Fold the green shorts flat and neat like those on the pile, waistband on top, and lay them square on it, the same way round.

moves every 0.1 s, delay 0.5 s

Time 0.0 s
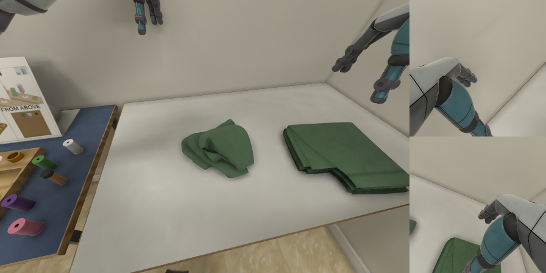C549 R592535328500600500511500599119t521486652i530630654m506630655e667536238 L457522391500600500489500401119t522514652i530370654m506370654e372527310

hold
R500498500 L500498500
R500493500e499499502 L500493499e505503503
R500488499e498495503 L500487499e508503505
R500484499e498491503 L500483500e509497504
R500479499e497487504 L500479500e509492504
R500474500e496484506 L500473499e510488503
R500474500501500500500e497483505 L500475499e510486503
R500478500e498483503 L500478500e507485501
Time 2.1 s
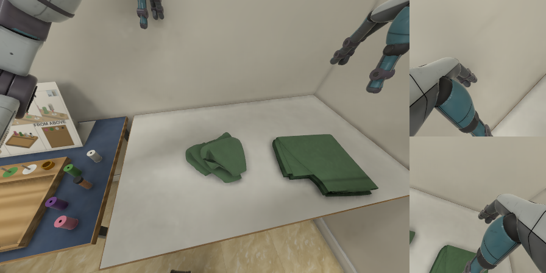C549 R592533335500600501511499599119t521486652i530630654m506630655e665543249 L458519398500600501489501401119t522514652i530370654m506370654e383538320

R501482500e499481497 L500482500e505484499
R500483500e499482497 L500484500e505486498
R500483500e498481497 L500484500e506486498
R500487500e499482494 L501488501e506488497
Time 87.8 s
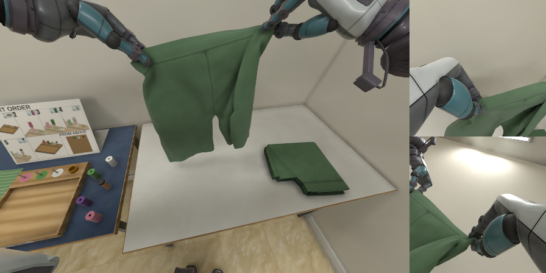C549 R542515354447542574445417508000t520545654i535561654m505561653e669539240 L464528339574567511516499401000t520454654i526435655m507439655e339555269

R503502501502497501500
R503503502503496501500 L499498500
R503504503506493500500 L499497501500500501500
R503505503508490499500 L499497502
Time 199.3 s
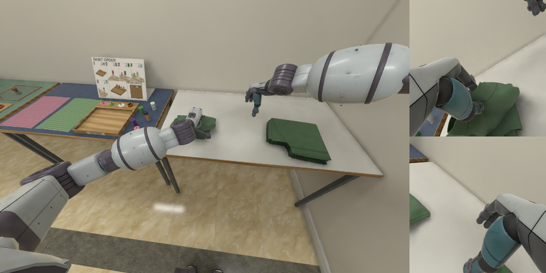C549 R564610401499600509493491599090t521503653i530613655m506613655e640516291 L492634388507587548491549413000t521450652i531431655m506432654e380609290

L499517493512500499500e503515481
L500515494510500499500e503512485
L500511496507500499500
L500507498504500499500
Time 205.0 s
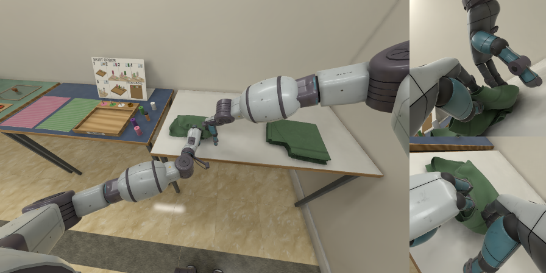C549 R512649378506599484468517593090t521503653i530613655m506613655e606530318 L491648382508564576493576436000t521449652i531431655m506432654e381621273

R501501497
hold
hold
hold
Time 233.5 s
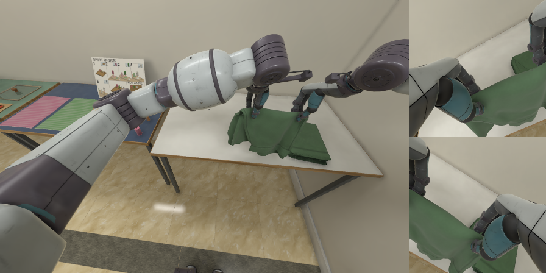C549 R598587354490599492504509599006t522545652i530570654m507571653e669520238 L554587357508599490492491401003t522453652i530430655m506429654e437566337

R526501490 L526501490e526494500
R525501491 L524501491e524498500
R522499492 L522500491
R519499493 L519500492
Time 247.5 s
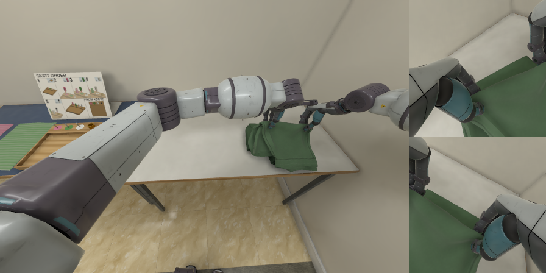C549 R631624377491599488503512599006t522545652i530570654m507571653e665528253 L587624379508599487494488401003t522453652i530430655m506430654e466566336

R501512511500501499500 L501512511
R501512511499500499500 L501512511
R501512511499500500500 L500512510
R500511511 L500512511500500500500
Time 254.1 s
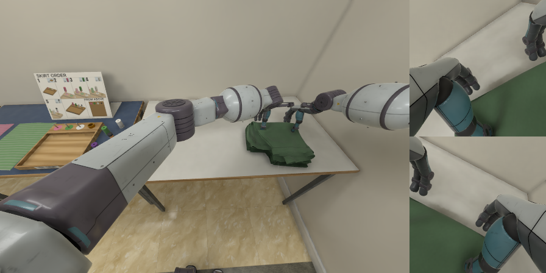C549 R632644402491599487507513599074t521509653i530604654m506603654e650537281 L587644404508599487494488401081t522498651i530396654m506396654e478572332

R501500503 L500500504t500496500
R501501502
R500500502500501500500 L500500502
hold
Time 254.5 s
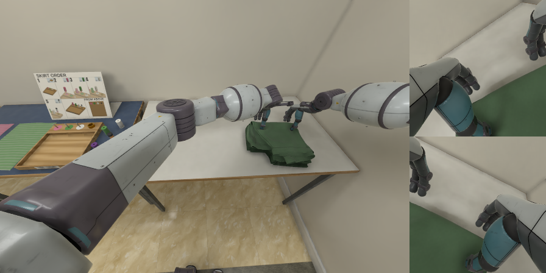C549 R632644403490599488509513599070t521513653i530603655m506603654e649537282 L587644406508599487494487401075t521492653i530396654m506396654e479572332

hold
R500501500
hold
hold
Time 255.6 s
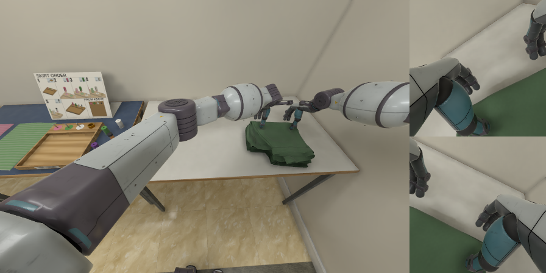C549 R632643405490599489510512599070t521513653i530603655m506603654e649537283 L587643407508599487494487401070t521487653i530396654m506396654e480572331

R502475494e507486488 L486472492502502500500
R503481491501500500500 L481477489502503500500
R503484491502500500500 L477481488502503500500
R504487489 L474484486502502500500
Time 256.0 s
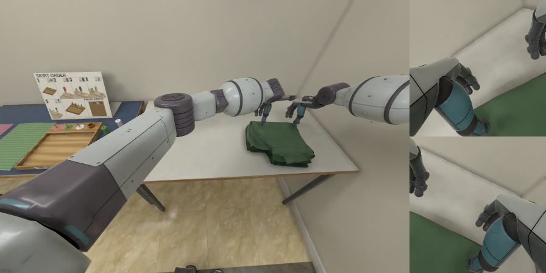C549 R632634404490599489510512599070t521513653i530603655m506603654e651532280 L586634406508599488494489401070t521487653i530396654m506396654e476567334

R504490489501499500500 L473487485502502501500e464494505
R504490489502499500500 L473489485502502501500e465494504
R504491488 L473491484502502500500e465496502
R504492487501500500500 L472493484502502500500
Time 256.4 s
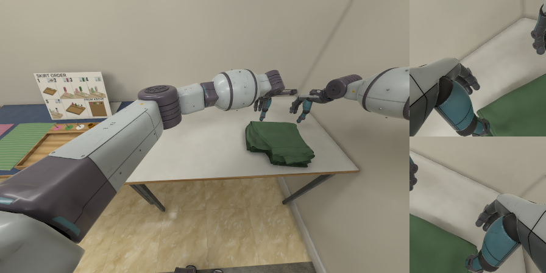C549 R634625401490599492510509599070t521513653i530603655m506603654e654528274 L579623402508599492490493401070t521487653i530396654m506396654e463563337

R504491488502500500500 L471495484502502501500
R504493486502499500500 L471499483502503501500
R504492485502499500500 L472500483503503500500
R504492484502499500500 L472501483503502500500e466499496
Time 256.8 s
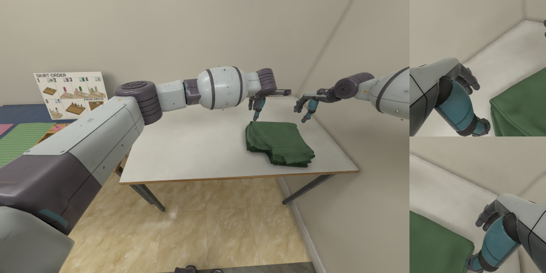C549 R635620396491599494509507599070t521513653i530603655m506603654e658526267 L567618396508600497487498401070t521487653i530396654m506396654e447561339

R503493484502499500500 L471501482502501500500e468498495
R503494483502499500500 L471500482502501500500e468500493
R503494483502499500500 L472500483503502500500e469501492
R503495482502499500500 L472502482502502501500e469501492
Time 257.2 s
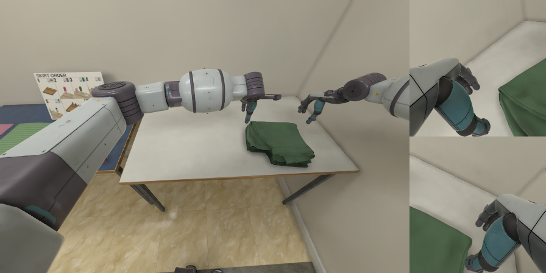C549 R637617390491600497508503600070t521513653i530603655m506603654e662526259 L554617389508600502484503401070t521487653i530396654m506396654e431562337

R503496482502499501500 L472501482502502501500e470500491
R503497482502499501500 L473501482503502500500e470500490
R503497484502499500500 L475500484e473500490
R502499485502499500500 L479501486501501500500e477500491
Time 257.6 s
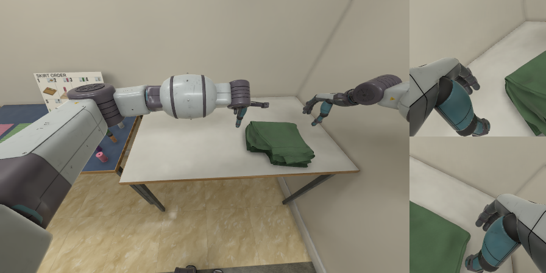C549 R639614383492600501506500600070t521513653i530603655m506603654e666526250 L542617381508599507482508402070t521487653i530396654m506396654e417562335

R501499490 L485499491502501500500
R501500494 L491501494
R501500498500500500500 L496501498
hold
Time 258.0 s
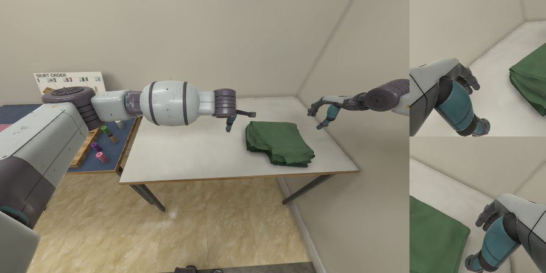C549 R640612375492600504505496600070t521513653i530603655m506603654e669528240 L530617373508599511479512403070t521487653i530396654m506396654e403562330

R500501500
hold
L501500499t500498500i500502500m500501500
L503500497501500500500t500495500i500506500m500505500
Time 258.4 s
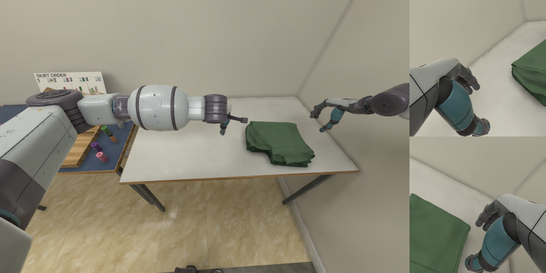C549 R641612372492599506505495600070t521513653i530603655m506603654e670529236 L525617370509599513478514403070t521487653i530396654m506396654e398562328

R499502499 L506501494502500500500t500491500i500509500m500508500
R499503497499500500500 L511502489504500499500t500489500i500511500m500511500
R499504495 L516503483506500499500t500489500i500511500m500511500
R498504494499501499500 L521504478508499499500t500491500i500510500m500511500e520511505
R497505493 L524505476509499499500t500493500i500504500m500505500e525512506
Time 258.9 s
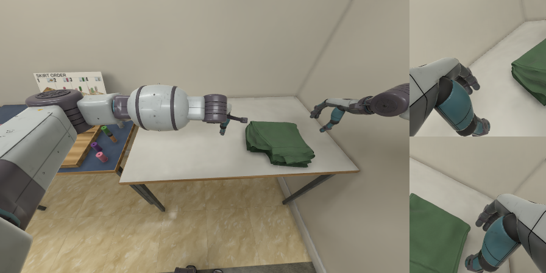C549 R641612372492599506505495600070t521513653i530603655m506603654e670529235 L525617370509599513478514403069t521486653i530397654m506397654e399563328

R497506492499500499500 L525506476509500499500t500498500i500503500m500504500e527514506
R497507491 L525508476509500499500t500498500e529517505
R497505492499501500500e501506495 L526507477509499498500t500497500i500503500e532517504
R496505492498501500500e501505496 L526507478509499498500t500501500i500500501e534516503
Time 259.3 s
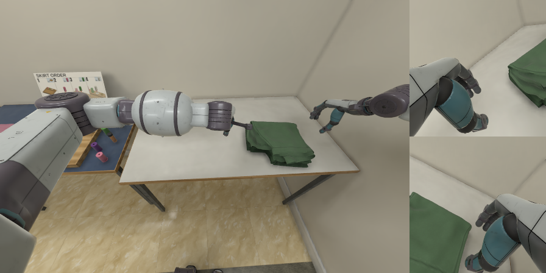C549 R640613371492600505505496600070t521513653i530603655m506603654e670529235 L531618364510598520479521405043t521474653i530411654m506410654e405567329

R496506491498500499500 L527508479509499499500t500498500i500501500m500501500e535516502
R496506491 L527508480509500499500t500500501e537516501
R496506491499500499500 L528509481510500499500t500499500e537515500
R496507489 L528511481510499499500e539516498
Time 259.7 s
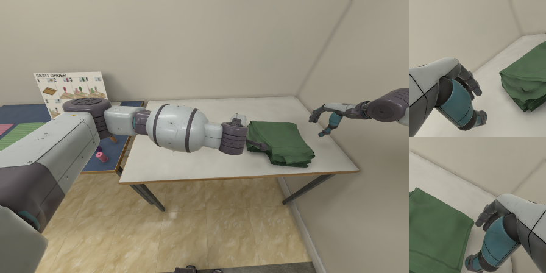C549 R639615367493600504506497600070t521513653i530603655m506603654e671531232 L542620355512594533480535408034t521469653i530415654m506415654e417573331

R495505489498501499500 L529509483510499498500i500499500m500499500e540514497
R494506488 L529510483509499499500e539514496
R493506487498500500500 L529511484509499499500e540514494
R493505486498500499500 L529511485509499499500e536523488
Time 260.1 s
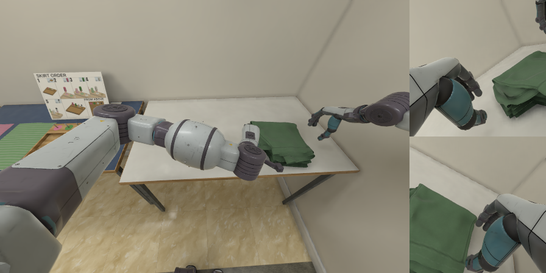C549 R637618363494600501506499600070t521513653i530603655m506603654e671532231 L554623346514588546482547414031t521468654i530416654m506416654e433580332

R492505485498500499500 L529512485508499499500e529536479
R493505485498500499500 L528513485508499499500e525543473
R492505485498500499500 L528513486509499498500e524542470
R492506485 L529514486509499498500e523541468
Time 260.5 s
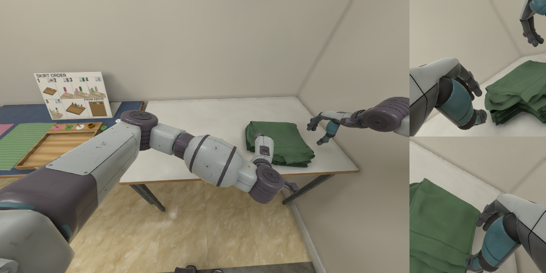C549 R635621358496600499507501600070t521513653i530603655m506603654e672533228 L567627339514580558484560421032t521468653i530416654m506415654e451587330

R493506487498500500500 L529514487510499499500e522539466
R494507488498501499500 L528516487510499499500e521537463
R494508490498501499500 L528517488510500498500e520535462
R496509492497500499500 L528518490511500498500e520532461
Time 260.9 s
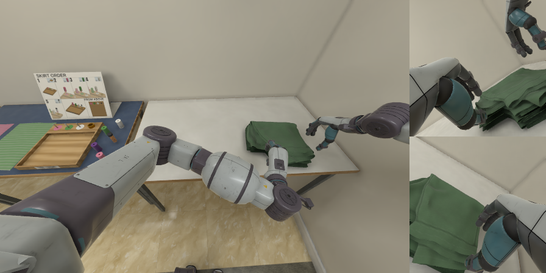C549 R632623351497600496507504600070t521513653i530603655m506603654e672534224 L579632333514572568487569429032t521468653i530416654m506415654e463604320

R497512495 L528519496511500498500e519528462
R499513499 L526518503511500498500e518522464
R500513500 L521517510510501498500e514516472
R500511500 L517514514507501499500e510511480
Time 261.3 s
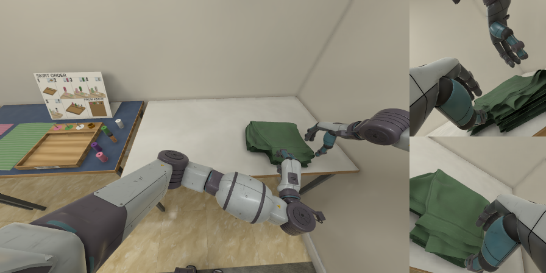C549 R629626346499600494508506599070t521513653i530603655m506603654e672535222 L592637328514562577490579439032t521468653i530416654m506415654e473620304

R500508500 L511510512505501499500e507508486
R500505500e500505500 L506505508503501499500e503505491
Re500505499 L502503504e500502496
hold
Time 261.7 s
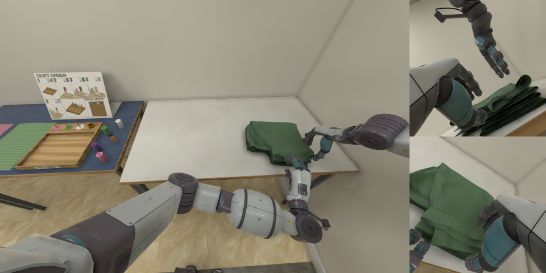C549 R628631344499600492508508599070t521513653i530603655m506603654e672535224 L604644328514548586492588452032t521468653i530416654m506415654e482630289

hold
hold
R501500500 L500500502t500503500i500498500m500498500e499503497
R503501499 L500501502t500505500i500495500m500495500e498505493
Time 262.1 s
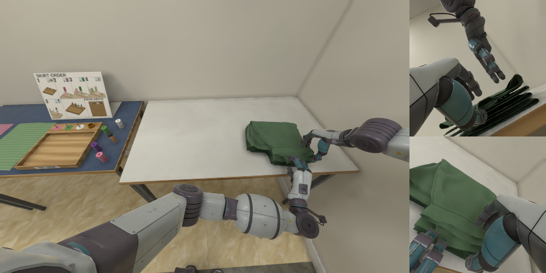C549 R628634344499600491508509599070t521513653i530603655m506603654e672537224 L608647332515542589493591458032t521468653i530416654m506415654e484632284

R505502498 L500502503m500496500e499505492
R507502498 L501501506e499504494
R506503498 L501502508e500502497
R503504499 L502501509
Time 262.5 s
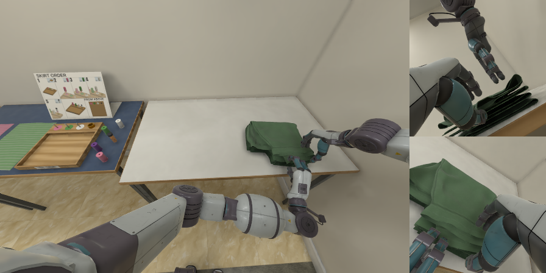C549 R628634344499600492508508599070t521513653i530603655m506603654e672537224 L608647332515542589493591458033t521469653i530415654m506415654e484632283

R501503500 L501500510
R500503500 L501500510
R500503500 L501500510
R500503500 L501499509
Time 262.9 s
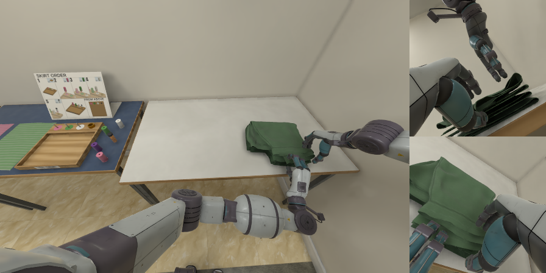C549 R631635343499600492508508599070t521513653i530603655m506603654e672537223 L609648335515543589493590458042t521473653i530411654m506411654e483634281

R500504500 L500497506
R500505500 L500494503
R500504500 L500492503
R500502500 L500490502
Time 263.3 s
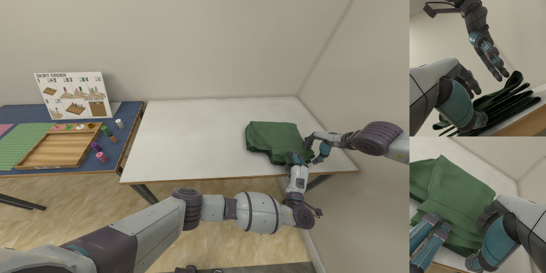C549 R631637343499600492508508599070t521513653i530603655m506603654e672537223 L609648339515542589493591458042t521473653i530411654m506411654e484633282

R500502500 L500489502t500495499
R500503500 L500490502
R500503500 L500491502t500494499e499496506
R500504500 L500491503t500494500
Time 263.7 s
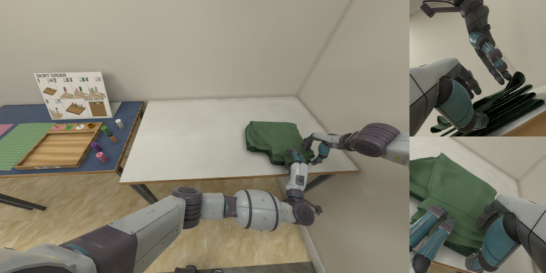C549 R631638343499600492508509599070t521513653i530603655m506603654e672538224 L609646341515543589493590458046t521477654i530411654m506411654e484633283

L500493504
R500503499 L500496503
Lt501490499
Lt501489499
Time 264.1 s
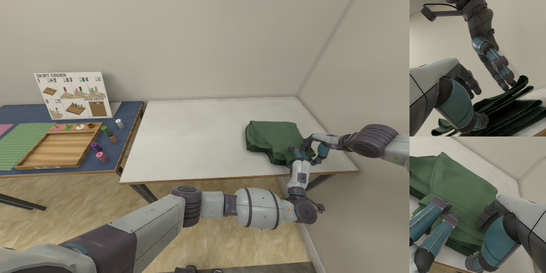C549 R631640343499600492508508599070t521513653i530603655m506603654e672538224 L610642341515543589493590458044t521476653i530411654m506411654e483632285

Lt502488498
Ri500499500m499498501 Lt503487498
Ri500498500 Lt503487498
Lt503487498
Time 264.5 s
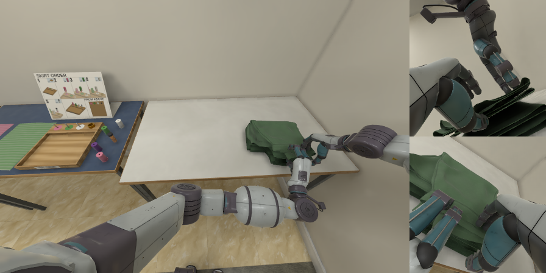C549 R631640343499600492508508599071t521513653i530604655m506604654e672538224 L609641342515543589493590458047t520478654i530411654m506411654e483631286

Ri501498500
Rm501498500 Lt504487498
hold
hold
R499503499
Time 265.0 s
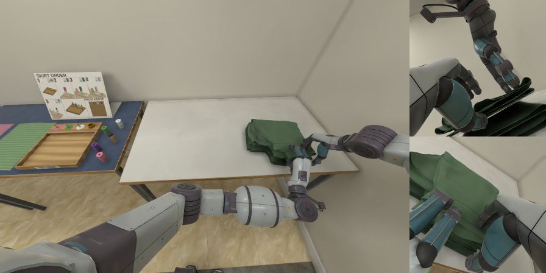C549 R631640343499600493508507599071t521513653i530604655m505604655e672538224 L609641342515543589493590458044t520476653i530411654m506411654e483631286

hold
Rm501499500 Lt505489498
Rm501499499 Lt505489499
hold
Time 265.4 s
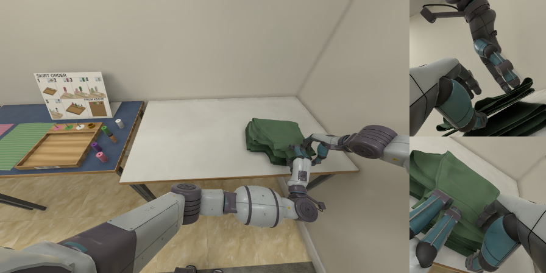C549 R631640343499600493508507599070t521513653i530603655m505603655e672538224 L609641342515543589493590458042t520473653i530411654m506411654e483631286

hold
Rm501499500
Ri500498500 Lt505489498
hold
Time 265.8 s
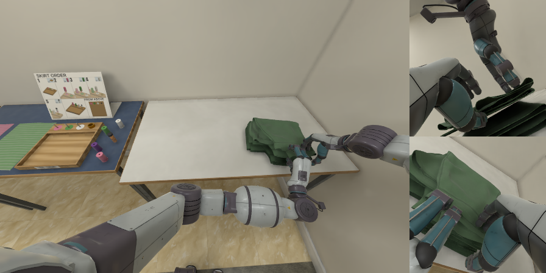C549 R631640343499600493509507599070t521513653i530603655m506603655e672538224 L609641342515543589493590458042t521473653i530411654m506411654e483631286

Rm500499501
Lt504490498
Rm500500501
hold
hold
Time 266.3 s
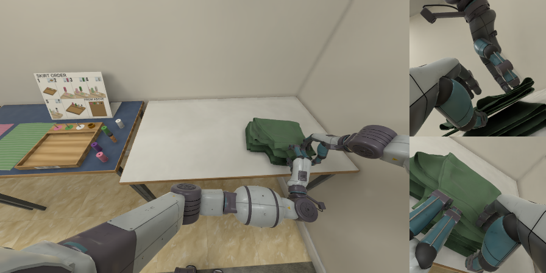C549 R631640343499600493509507599070t521513653i530603654m506603654e672538224 L609641342515543589493590458042t521473653i530411654m506411654e483631286

Lt504491498
hold
Lt504491499
Lt504491499
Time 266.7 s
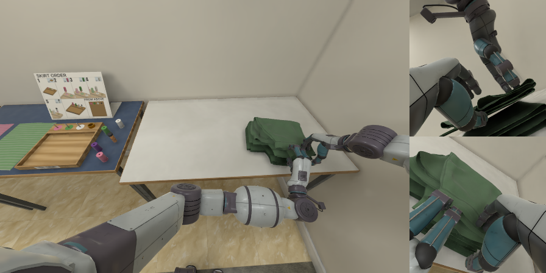C549 R631640343499600493509507599070t521513653i530603654m506603655e672538224 L609641342515543589493590458041t522472653i530411654m506411654e483631286

hold
Lt504491499
hold
hold
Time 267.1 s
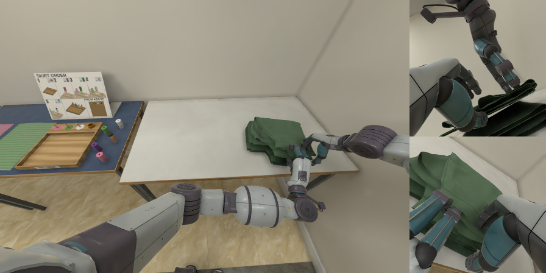C549 R631640343499600493509507599070t521513653i530603654m506603655e672538224 L609641342515543589493590458041t522473653i530411654m506411654e483631286

Ri500498501
hold
hold
Rm500500499
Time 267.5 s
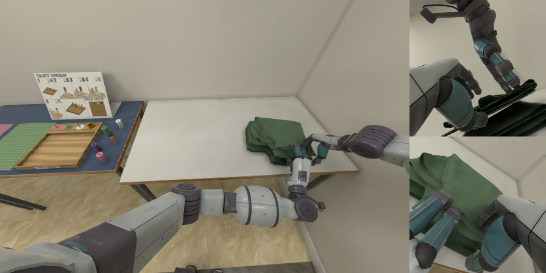C549 R631640343499600493509507599070t521513653i530603654m506603655e672538224 L609641342515543589493590458043t522474653i530411654m506411654e483631286

Lt504489498
Ri501497500
Ri501497499
hold
Rm500500501 Lt503490498
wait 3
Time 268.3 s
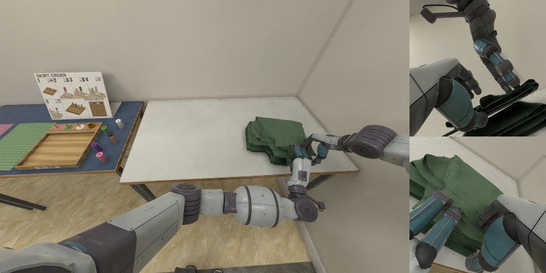C549 R631640343499600493509507599070t521513653i530603655m506603654e672538224 L609641342515543589493590458042t522473653i530411654m506411654e483631286

Ri501498500 Lt503491499
hold
hold
hold
hold
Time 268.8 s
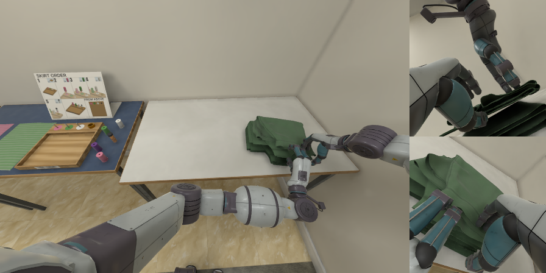C549 R631640343499600493509507599070t521513653i530603654m506604654e672538224 L609641342515543589493590458041t522472653i530411654m506411654e483631286

Ri501497500
Lt503491499
Rm501499500
hold
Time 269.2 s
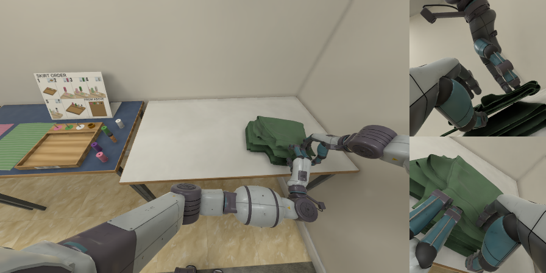C549 R631640343499600493509507599071t521513653i530603654m506604655e672538224 L609641342515543589493590458042t521473653i530411654m506411654e483631286

hold
hold
hold
Ri500498501
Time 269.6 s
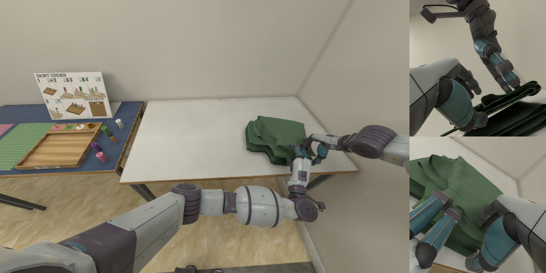C549 R631640343499600493509507599071t521513653i530603654m506604655e672538224 L609641342515543589493590458042t521473653i530411654m506411654e483631286

hold
hold
Ri500497500 Lt504490498
hold
